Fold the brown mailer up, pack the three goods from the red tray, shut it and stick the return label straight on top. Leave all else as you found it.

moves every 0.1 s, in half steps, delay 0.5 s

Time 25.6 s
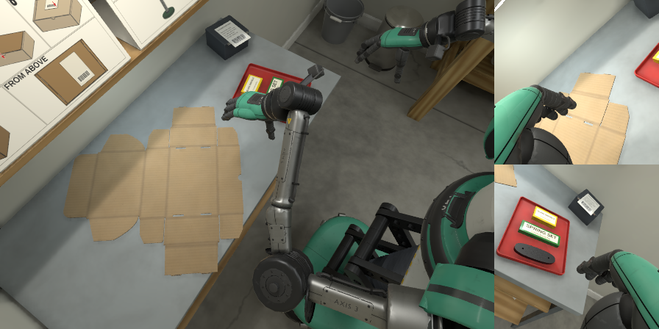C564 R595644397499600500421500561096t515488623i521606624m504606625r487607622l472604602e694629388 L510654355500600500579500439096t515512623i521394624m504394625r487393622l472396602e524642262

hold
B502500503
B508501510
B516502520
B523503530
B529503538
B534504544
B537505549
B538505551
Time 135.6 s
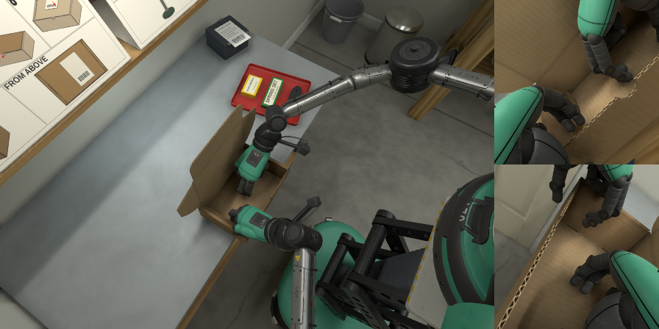C564 R513699335503600499440501420052t515515624i524583625m506580624r490540564l478539559e598619373 L509693297482598491578508438044t515483624i524424626m507423625r490460566l478461559e530638200

L486504486493534501500m498492501
L481504488494534500500m498492501
L482504490494534498500t500498500i500501500m499498501
L482502492496536498500i500503500m500504500
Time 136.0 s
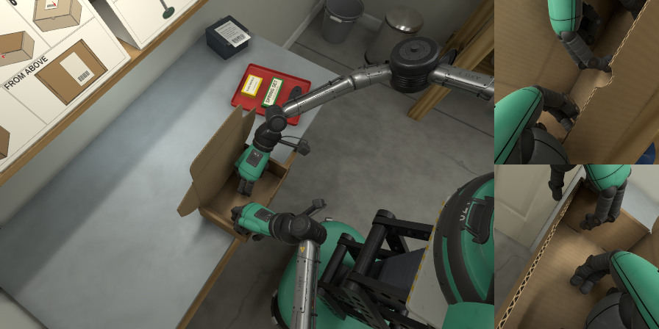C564 R513699335503600499440501420052t515515624i524583625m506580624r490540564l478539559e598619373 L509693297472594480568505427048t515485624i524421626m506423625r490460566l478461559e529639204

L481502494499536497500m501501500
L480502496499536497500t501494500m501502500
L480502500499536497500t501493499i499502499m500502499r500500498l501500499
L480502502501536498500l501500498
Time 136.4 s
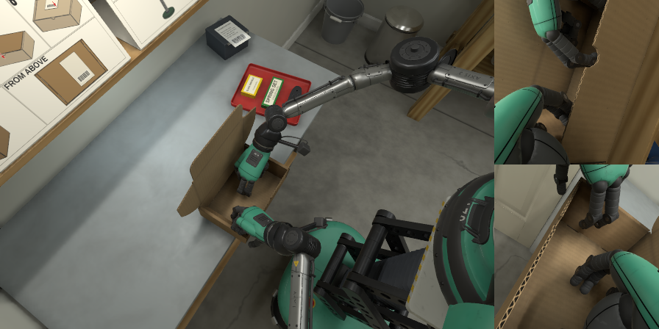C564 R513699335503600499440501420052t515515624i524583625m506580624r490540564l478539559e598619373 L508693294466592483547502412057t515488624i524419626m505414625r490460566l478461559e527633198

L479502504501536498500i500501500m499502500r500500498l500500498e489468491
L481502505500536500500
L480500507500536500500r499499499
L482500508501538498500t500497500i500504500m500505500
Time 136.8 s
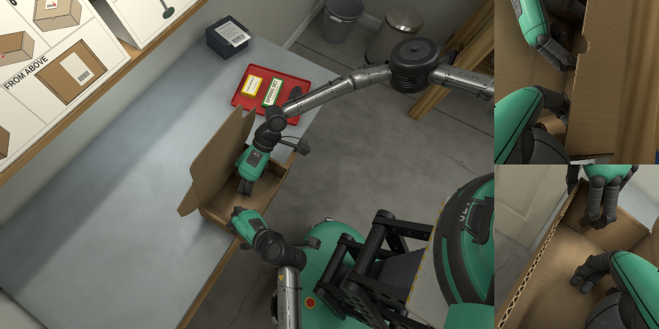C564 R513699335503600499440501420052t515514624i524582625m506580624r490540564l478539559e598619373 L505694293463592491522500403050t515483624i524421626m507415625r490460566l478461559e526627193

L479500509501538498500
L481500509501536498500t500496500i499504500m500504500
L480500511501536498500t500497500i499504500m500503500
L480500511501536498500t500497500i500505500m500503500
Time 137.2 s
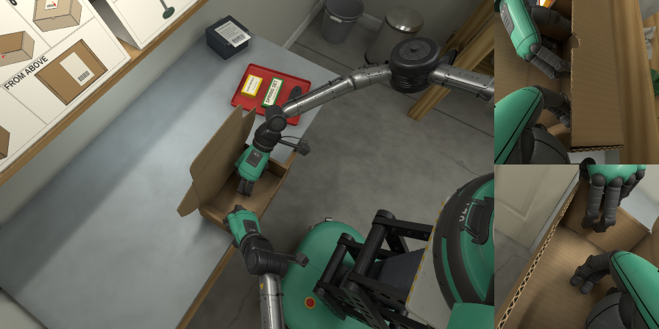C564 R513699335503600499440501420052t515514624i524582625m506580624r490540564l478539559e598619373 L501694294462592501496499400044t516478623i524423625m506417625r491460564l479461557e524621191

L482500512503536499500t500497500m500503500
L486498512510528491500t499497499i500505499m500503499
L489496511521516481500t499497499i499505499m500503499
L489496506525506476500t500497500i499505499m500502500r500500499
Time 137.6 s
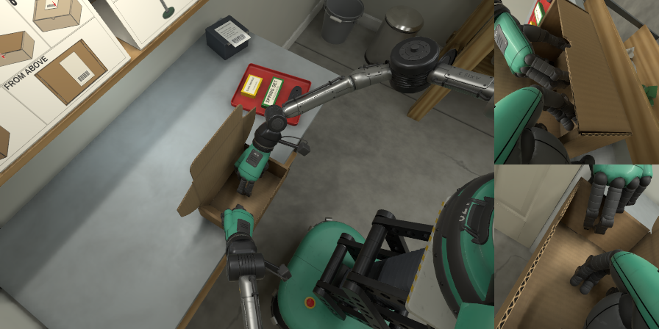C564 R513699335503600499440501420052t515514624i524582625m506580624r490540564l478539559e598619373 L498694296464593510470499405037t516475623i524425625m506422625r490459563l478461557e522616193

L489496500525502476500t500497500m500502500
L490496498518500484500t500495499l501500499
Lt500493498i500505499m500503499
L494502500503500497500t499492498i500506499
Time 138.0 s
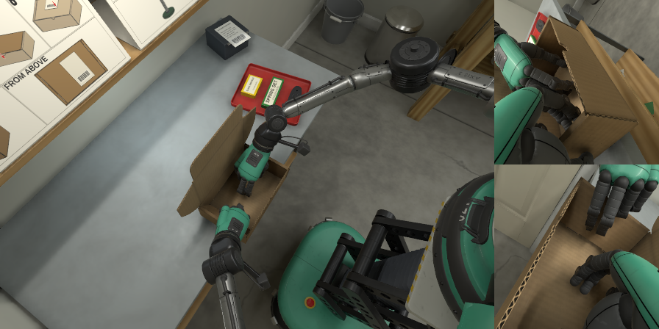C564 R513699335503600499440501420052t515514624i524582625m506580624r490540564l478539559e598619373 L496693299471593522449505414030t516471623i524428625m506425624r490459563l478461557e520616196

L493504497509500495500t499492498i499507499m500503500r500500499
L493504497509500495500t500491498i499507499m500503500
Lt500491498i499508499m500503500l500499499
Lt500491497i499509498m500504499r500499499
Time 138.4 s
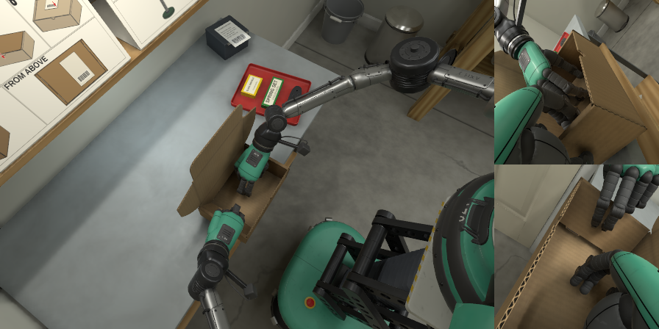C564 R513699335503600499440501420052t515514624i524582625m506580624r490540564l478539559e598619373 L496692299485592536450524417027t516471623i524429625m506428624r490459562l479461556e522621194

Lt500489497i499509498m500504499
Lt500488497i499509498m500504499l500500499
Lt500487496m500504499r500500499
Lt500485495i499509498m500505499
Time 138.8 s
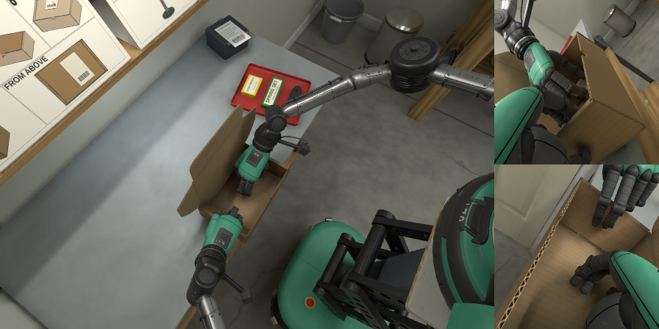C564 R513699335503600499440501420052t515514624i524582625m506580624r490540564l478539559e598619373 L495693298487591540451529418020t516467623i524432625m506431624r490459562l479460556e523622194

L500502506492500503500t501484494i499511497m500506498
L501504509481500509500t501482494r500499499l501500499e482474512
L504504512474500515500t501481493i498512497m500506498
L505506515472500516500t501479492
L504508512474500515500t501477491r500500499
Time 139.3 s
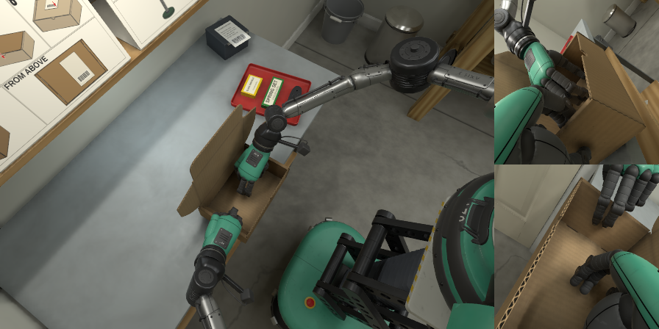C564 R513699335503600499440501420052t515514624i524582625m506580624r490540564l478539559e598619373 L495693298487591540451529418016t516465623i524435625m506434624r490459561l478460555e524623194

L502512510478500512500t501475489
L501514509478500512500t501473488i499511496l500499499
L499516508476500512500t501471488r500499499
L500518506475500513500t501470487
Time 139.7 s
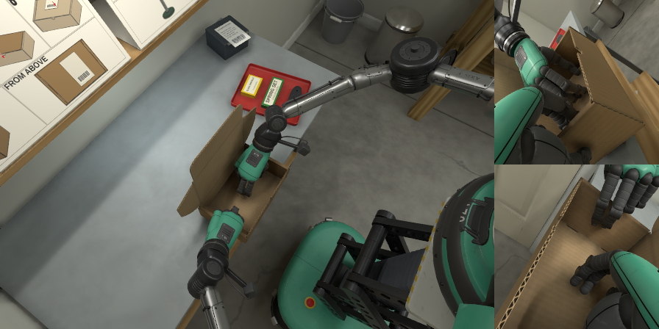C564 R513699335503600499440501420052t515514624i524582625m506580624r490540564l478539559e598619373 L495693298481594530450517415015t516466623i524436625m506436623r490458560l479460554e521618195

L498520506475500513500t501468485m499504499r500500499
L497520501490502504500t501466484l500500499
L495516496510502491500
L493514495521500487500t501464483i499512497m500505499r499499499
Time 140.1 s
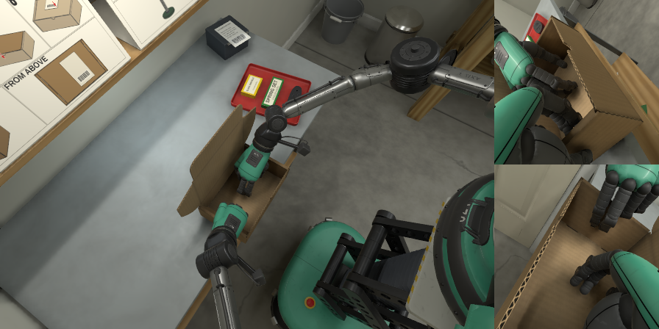C564 R513699335503600499440501420052t515514624i524582625m506580624r490540564l478539559e598619373 L496693299472595515449498414015t516468624i523438625m506438622r490458559l479459553e518614199

L493514495521500487500
L494512498521500487500t502465482i499515495m500508497r500499499
L496512500519502486500
L496510500518502488500t503466483i498517494m500510496r500500499l500499499
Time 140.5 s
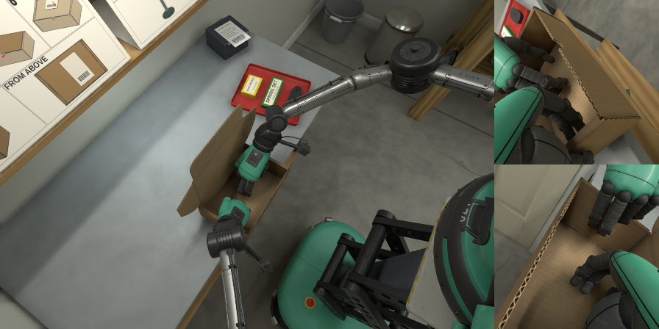C564 R513699335503600499440501420052t515514624i524582625m506580624r490540564l478539559e598619373 L496693300465594504449485415017t517469624i523438624m506438622r490458558l478459552e516613203

L496508500517500490500t502468484
L497506501518500488500
L497506501518502488500
L497506503520502489500
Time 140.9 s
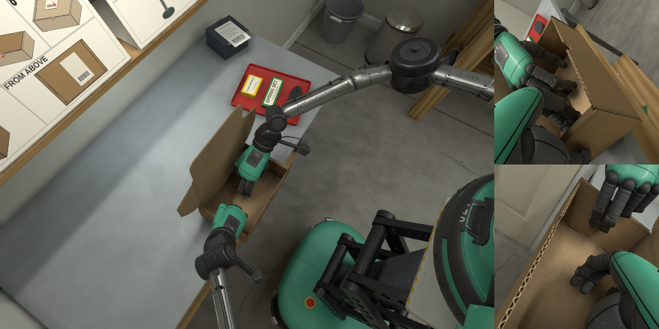C564 R513699335503600499440501420052t515514624i524582625m506580624r490540564l478539559e598619373 L495693299475595519449504414015t515466623i524436625m506436624r490457557l478459552e519616198

L498504504521502487500t503471486m499511495
L500502504515500489500
L501502507
Lt504473486i498513495m499511495
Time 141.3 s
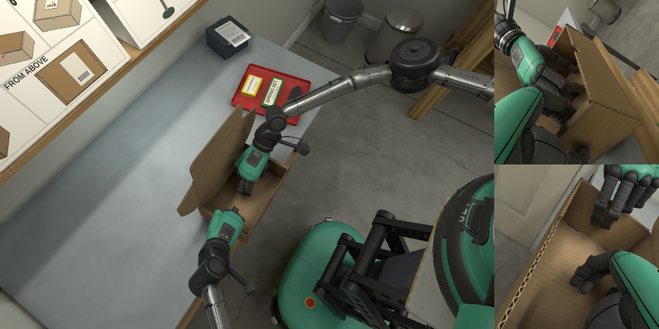C564 R513699335503600499440501420052t515514624i524582625m506580624r490540564l478539559e598619373 L495693298482593532450519415013t515464622i524436625m507436624r490457556l478458551e521619195

Li498513496
hold
Lm500511495
hold
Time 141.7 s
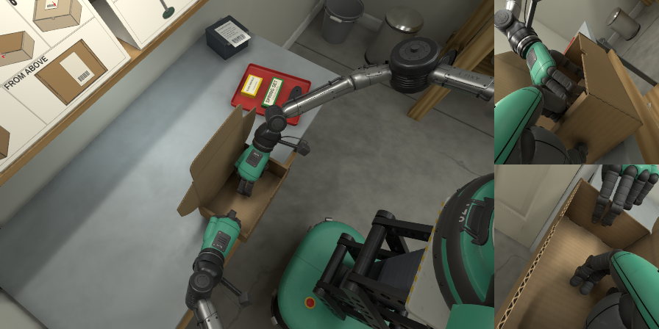C564 R513699335503600499440501420052t515514624i524582625m506579624r490540564l478539559e598619373 L494694297489590543452533419004t514459621i523441624m506439623r490457556l478458551e524623194

hold
Lt504475488i498511495m500510495
Lt502488495i499505498m500505498
Lt500501500i500499500m499500500
Lm499499500
Lt500501500i500498500m500498500
Lt500500499i500497500m500497500
Lt500501499i500496500m500496500
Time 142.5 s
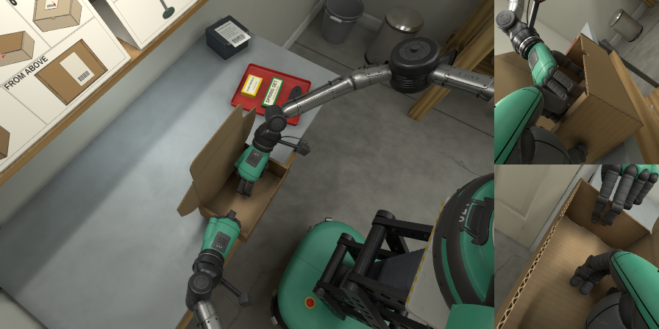C564 R513699335503600499440501420052t515514624i524582625m506579624r490540564l478539559e598619373 L494694297490589544452534419004t514460621i524442624m506439623r490457556l478458551e524624194

Lt500507501i500493501m500495501r500501502l501502502
Lt501510502i500494501r500502506l501503504
Lt501510503m501498501r500501504l500501504
Lt501505502i500498500l500501503
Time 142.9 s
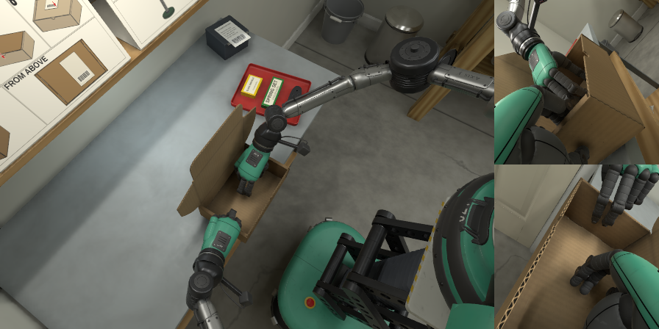C564 R513699335503600499440501420052t515514624i524582625m506579624r490540564l478539559e598619373 L495693298490589544452534419010t514464622i524441624m506438624r490457556l478458551e524624194

L498500506492502503500t500501501r500500502e489484506
L502498512482502508500l500500502
L502494516474500511500t500499500r500500502l501500502
L504494517472500510500r500500502
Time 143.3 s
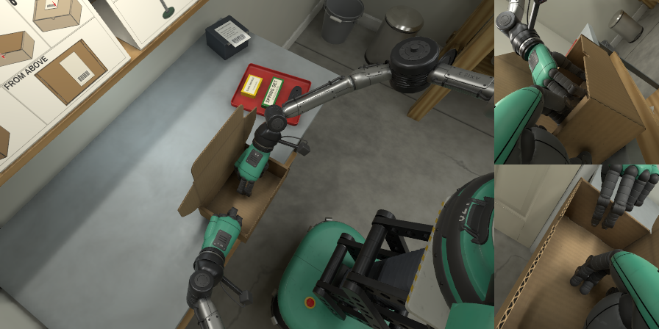C564 R513699335503600499440501420052t515514624i524582625m506580624r490540564l478539559e598619373 L495693298490589544452534419025t515472623i524433625m506433624r490459560l478460554e524624194

L499496508490500504500m500499501r500500502l501500502
L496500498512500498500r500500502
L495502496517500496500l500500502
Lt500498499r500501501
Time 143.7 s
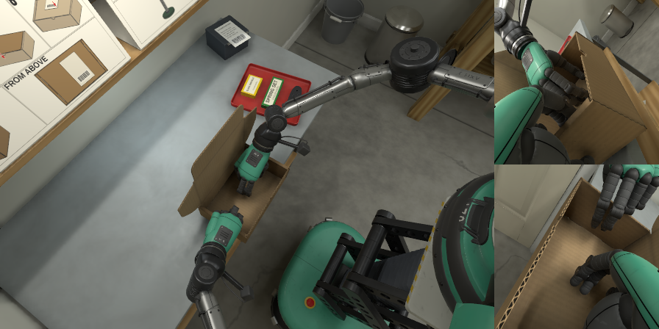C564 R513699335503600499440501420052t515514624i524582625m506579624r490540564l478539559e598619373 L496693299487592536450526417028t515475625i524432625m507432625r490459562l478460557e522621195

Lr500501501
Lt500498500m500502499
Lt500501500i500504500m500506499
hold
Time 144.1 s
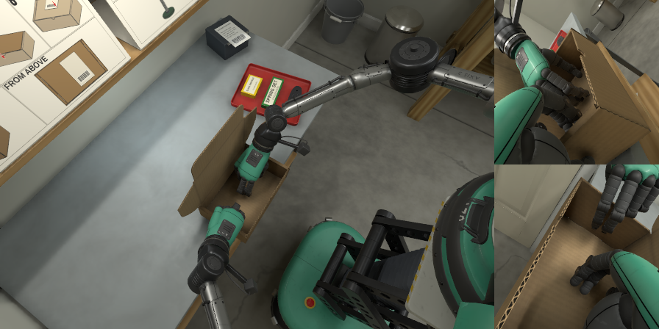C564 R513699335503600499440501420052t515514624i524582625m506579624r490540564l478539559e598619373 L496692300484593534450522416029t515476625i524432625m507431626r490459565l479461559e520619196

Li500504500m500505500
Li500504500m500504500
Li500504500m500504500
Li500505500m500504500
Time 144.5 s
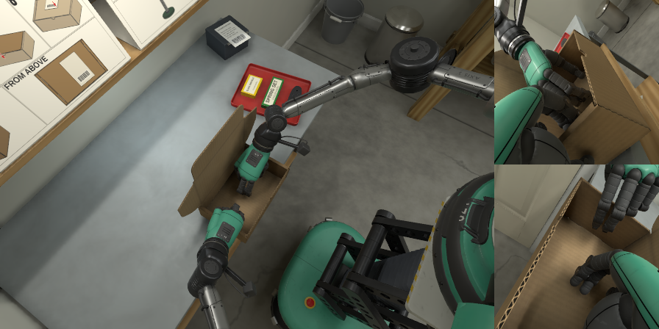C564 R513699335503600499440501420052t515514624i524582625m506579624r490540564l478539559e598619373 L496692300485592536450524417028t515475624i524432625m507432625r490460566l479461560e521620196

Li500505500m500504500
Li500505500m500504500
Li500505500m500505500
Li500505500m500505500
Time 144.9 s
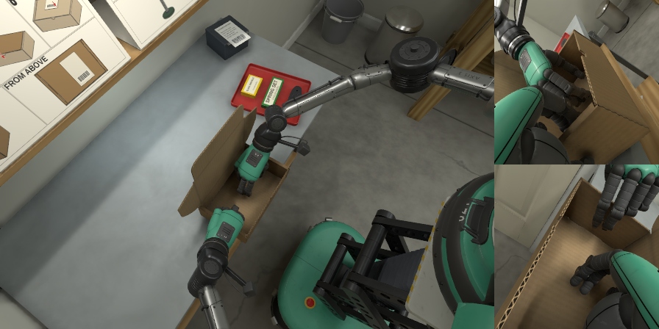C564 R513699335503600499440501420052t515514624i524582625m506579624r490540564l478539559e598619373 L496692300485592536450524417022t515476624i524438625m507439625r490460566l479461560e521620196

Li500505500m500505500
Lt500491499i499503499m499502499r500500499l500500499
Lt500498500i499500500m500501500r500500501l501500500
Lt500495499i499502499m500502499r500500501
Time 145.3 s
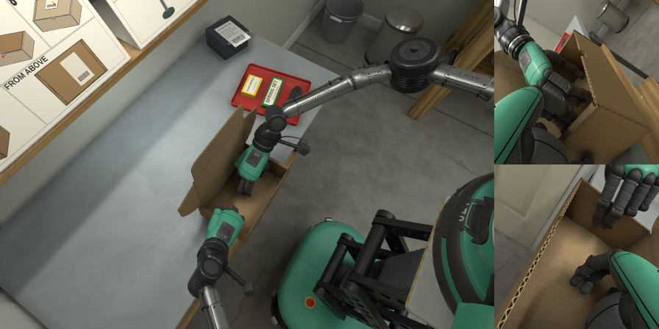C564 R513699335503600499440501420052t515514624i524582625m506579624r490540564l478539559e598619373 L496692300485592536450524417017t515476624i524444625m507444625r490460566l479461560e521620196

Lt501482495i498509497m499508496r500500498l500500498
Lt503469488i496515493m498514492l500500497
Lt504464484i496515492m498516490r500500497
Lr500500497l501499497
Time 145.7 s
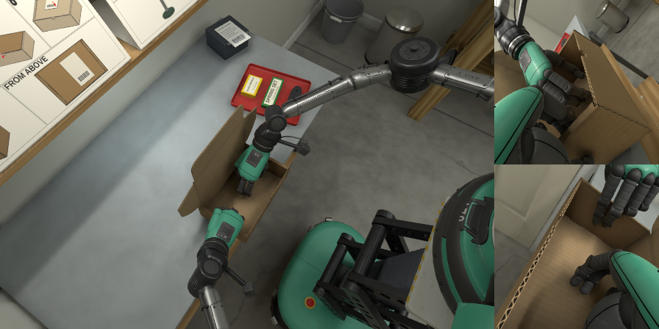C564 R513699335503600499440501420052t515514624i524582625m506579624r490540564l478539559e598619373 L495692300485592536450524417010t515474624i524449625m506449625r490460566l478461559e521620196

L498502504495500502500t505465485i496516493m497517491r500500497
L500504504486500507500m497517490r500500497l501499498
L500506506480500511500i495516492r500500497l500500498
L500508504479500513500
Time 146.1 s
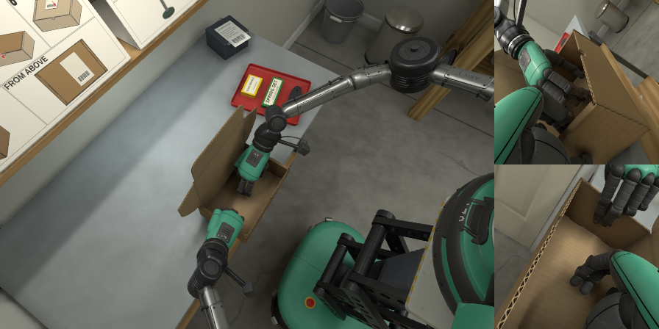C564 R513699335503600499440501420052t515514624i524582625m506579624r490540564l478539559e598619373 L495692300485592536450524417004t515471623i522452624m507451624r490460564l479461557e521620196

L498510504480498511500t504464484r500499497l500500498
L499510502478498510500
L497512501478500512500t504463484i495514493m498514491l500499498e484480524
L497514501478500512500
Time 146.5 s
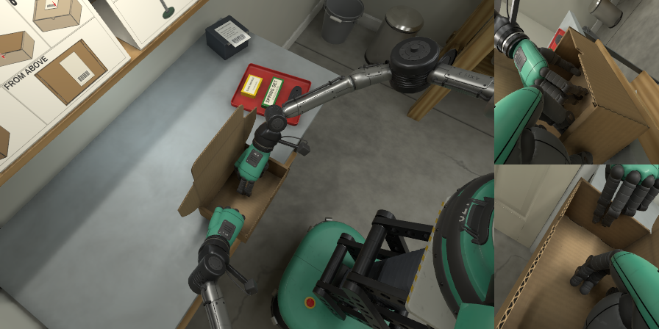C564 R513699335503600499440501420052t515514624i524582625m506579624r490540564l478539559e598619373 L495692300481594530449517416004t515471624i524453625m507452624r490460560l479460555e520618196

L497514501476500512500m498513492r499499499
L497516501476500512500
L494516498491500505500
L492514492512500492500m499512493r500498499
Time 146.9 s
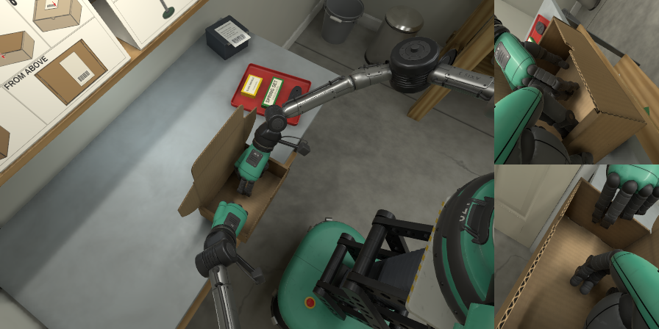C564 R513699335503600499440501420052t515514624i524582625m506580624r490540564l478539559e598619373 L496693300473595516449500414003t515472624i523454624m506453624r490459557l479460552e518615200

L491510490522500483500
L491510490522500483500
L490510492521500487500
L490510492521500487500
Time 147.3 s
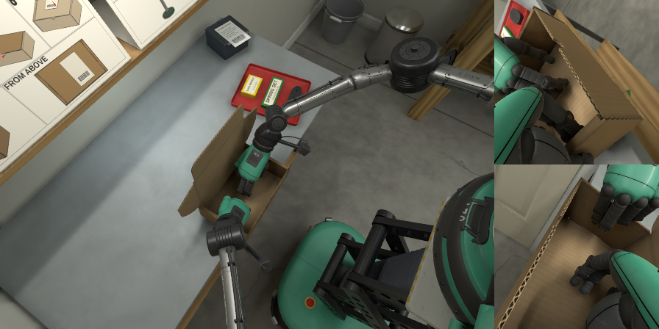C564 R513699335503600499440501420052t515514624i524582625m506580624r490540564l478539559e598619373 L496693301464593503449483416004t516473624i522454624m506454623r490458557l478459551e515611205

L492510492521500487500
L490510492518498488500i495516492
L490510494518498488500
L492510494518500488500t504465484i495517491m499516490
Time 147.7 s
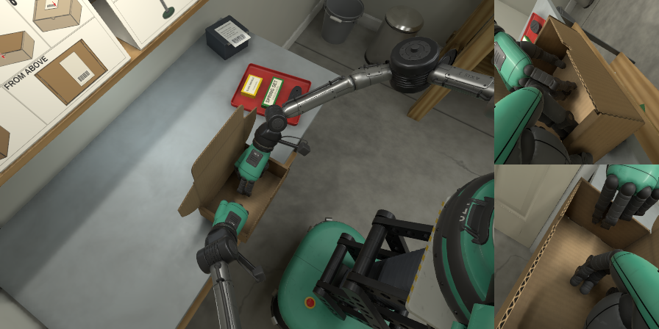C564 R513699335503600499440501420052t515514624i524582625m506580624r490540564l478539559e598619373 L496693300473595517448501415003t515471624i522453624m505453624r490457556l478459551e517613201

L492510494519500486500
L492510494521500487500
L493510495515500491500
Lt505467485i495519490m498519488
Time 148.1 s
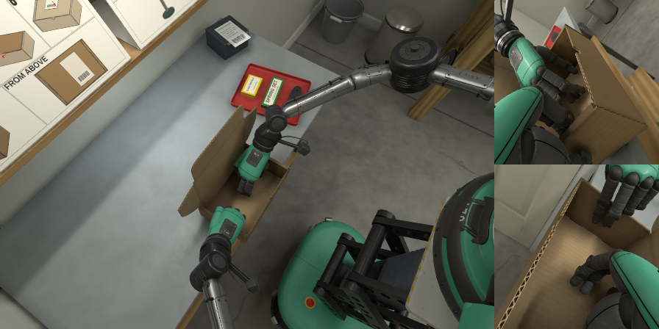C564 R513699335503600499440501420052t515514624i524582625m506580624r490540564l478539559e598619373 L495693299481593530449517416004t515470624i524452625m505451625r490457556l478459551e520617197

hold
hold
L495508502490500504500
L494506504477502508500e480472516
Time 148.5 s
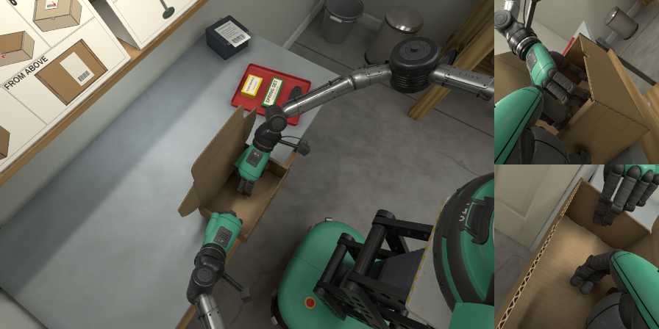C564 R513699335503600499440501420052t515514624i524582625m506580624r490540564l478539559e598619373 L495693299489590542451532419004t514469623i523451625m506449626r490457556l478459551e523622195

L492506503474508500500
L491508501477512488500
L489512500479508478500
L489516500479504472500
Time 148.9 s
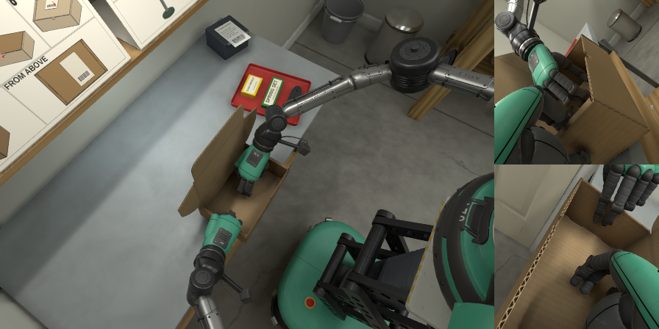C564 R513699335503600499440501420052t515514624i524582625m506580624r490540564l478539559e598619373 L495693299489590542451532419004t514468623i523451625m506449626r490457556l478459551e523622195

L490522498483500473500
L492524499487500479500
L493524497492500488500t505467485i495518491m498517490
Lt503474491i497514494m499513493
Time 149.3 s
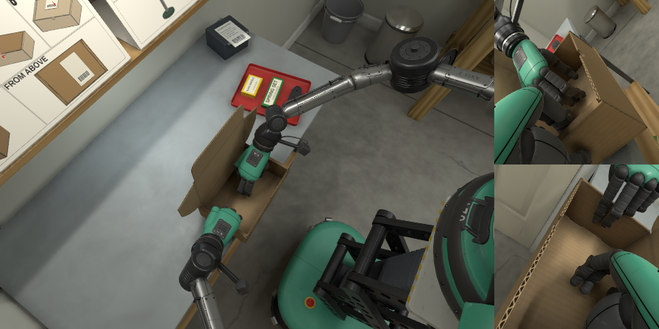C564 R513699335503600499440501420052t515514624i524583625m506580624r490540564l478539559e598619373 L495693299493596527447520418003t515469623i523451625m506450625r490457556l478459551e519618200

Lt501491498i499505498m499505498
Lt500501500i499500500m499500500
Lt500501500i499499500m500499500
L495524496t500501500i499498500m500499500
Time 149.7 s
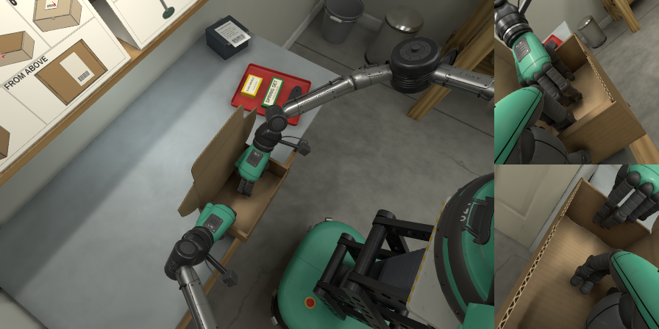C564 R513699335503600499440501420052t515515624i524583625m506580624r490540564l478539559e598619373 L495693299508598518449519416003t515468623i523451625m506450625r490457556l478459551e516619207

Lt500501499i500498499m500498499
Lt500504499i500491500m500493499r500501502l500501501
Lt500505501i500488501m500489500r500504505l501502503
Lt500503501i500491500r500503509l501502505
